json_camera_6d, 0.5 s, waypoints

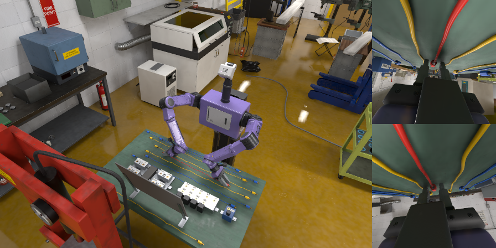R -161 226 1868, -63 26 73, -54 53 -65, 27. L 281 411 1662, 60 78 14, 53 -53 66, 27. Base. Camera 2244, 2 -77 -64
{"right": {"position": [-0.161, 0.226, 1.868], "rotation": [0.560, 0.804, 0.198, -0.535, 0.534, -0.655], "gripper": 0.027}, "left": {"position": [0.281, 0.411, 1.662], "rotation": [-0.594, 0.321, 0.738, 0.533, -0.530, 0.660], "gripper": 0.027}, "base": [0.000, 0.000, 0.000]}

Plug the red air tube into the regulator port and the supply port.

{"right": {"position": [-0.161, 0.227, 1.868], "rotation": [0.561, 0.804, 0.198, -0.535, 0.534, -0.655], "gripper": 0.000}, "left": {"position": [0.281, 0.413, 1.662], "rotation": [-0.594, 0.320, 0.738, 0.533, -0.530, 0.659], "gripper": 0.000}, "base": [0.000, 0.000, 0.000]}
